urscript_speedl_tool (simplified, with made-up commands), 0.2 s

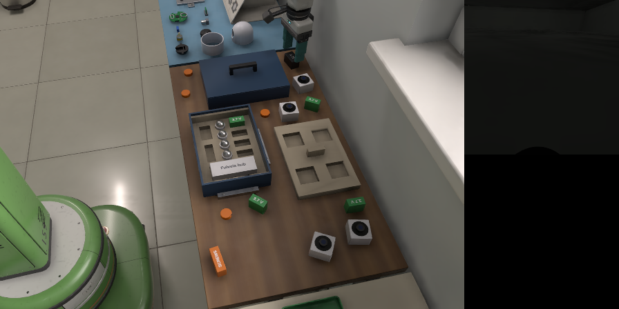R 170 779 1013, 0 100 0, 40 0 -92, 62. Base. Camera 832, -2 78 62, 100 2 0

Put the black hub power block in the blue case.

speedl(in_tool([-0.005, -0.003, 0.042, 0.03, -0.02, -0.04]), a=5)
rq_move(87)
set_base([0.000, 0.000, 0.00])
